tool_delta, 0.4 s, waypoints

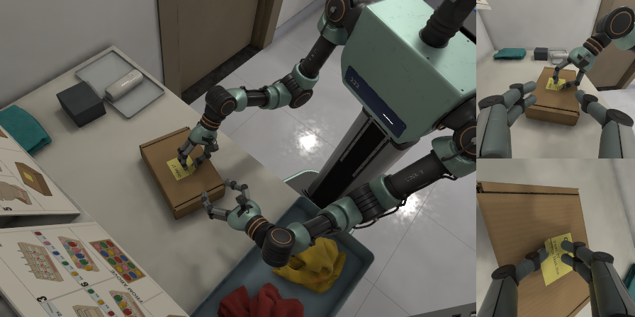R -33 977 547, -34 82 -45, -81 -50 -29, 18, tips 0 -19 145, 12 16 147, -12 16 147. L 53 865 405, -59 34 73, 78 0 63, 59, tips 0 39 146, 12 -37 146, -12 -37 146. Base. Camera 1080, 11 86 51, 99 -12 0

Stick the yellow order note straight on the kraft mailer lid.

R500499500506498498512t500490501i500508500m500509500 L500500500500500500501t500500500i500500500m500500500 B500500500
